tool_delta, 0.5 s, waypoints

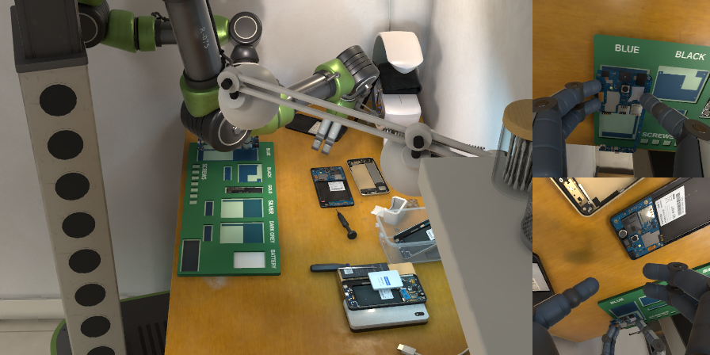R 129 999 1510, -31 95 -4, -25 -12 -96, 44, tips 0 -32 130, 12 29 131, -12 30 131. L -40 1004 1556, 0 100 2, 3 2 -100, 44, tips 0 30 145, 12 -31 147, -12 -31 147. Base. Camera 1054, 0 58 81, 100 0 0

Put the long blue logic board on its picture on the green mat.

R500500500500500500501t500500500i500501499m500500499 L499501519500500501485t500469487i500526492m500525492 B500500500
